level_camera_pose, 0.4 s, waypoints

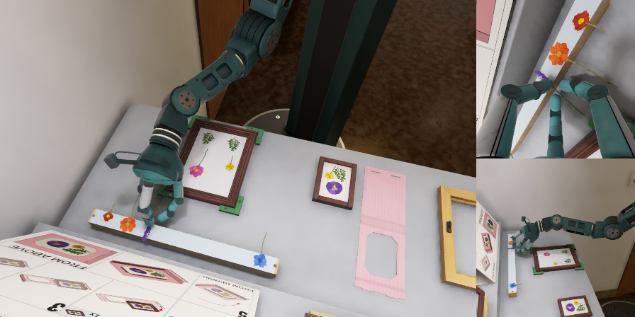R -177 675 295, -18 79 -58, 24 61 75, 17, tips 0 -16 152, 14 8 153, -15 9 152. Base. Camera 714, 0 84 55, 100 0 0
R456669324482579442524561575017t500500500i500500500m500500500 B500500500

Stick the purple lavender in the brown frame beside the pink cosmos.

R456669324482579442524561575009t500503500i496498499m503498500
